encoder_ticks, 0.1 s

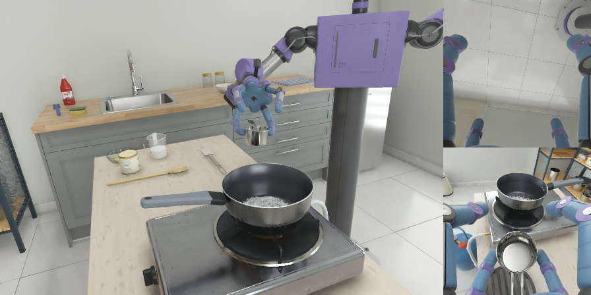R joints 9 48 120 62 -63 156, 683 -342 253, 87 24 -42, -5 -82 -57, 109, tips 0 -73 179, 73 0 179, 3 56 181, -56 -4 181. L joints 4 125 77 -101 126 -145, 432 662 481, 0 0 -100, 0 -100 0, 195, tips 0 110 179, 110 0 179, 0 -110 179, -110 0 179. Camera 1552 -206 531, -89 -26 -38, -26 97 -6
2152,2589,3417,2755,1331,3825,109,0,-73,179,73,0,179,3,56,181,-56,-4,181,2096,3468,2927,896,3487,394,195,0,110,179,110,0,179,0,-110,179,-110,0,179

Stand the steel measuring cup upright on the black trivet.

2059,2698,3421,2797,1447,3840,94,0,-73,179,73,0,179,-2,47,179,-47,1,179,2094,3469,2927,896,3487,394,195,0,110,179,110,0,179,0,-110,179,-110,0,179
